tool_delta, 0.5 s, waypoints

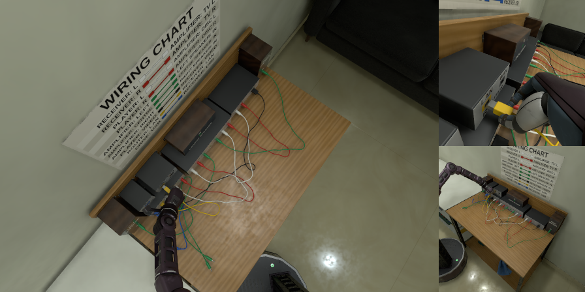R -208 1119 91, -37 89 28, 59 0 80, 5, tips 14 26 105, 13 50 105, 6 38 53, -8 36 47, -18 35 43. Base. Camera 1240, 0 97 24, 100 0 0

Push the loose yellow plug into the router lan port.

R507500504500500500495t501508498i501492497m500500499r500500500l500500501 B500500500
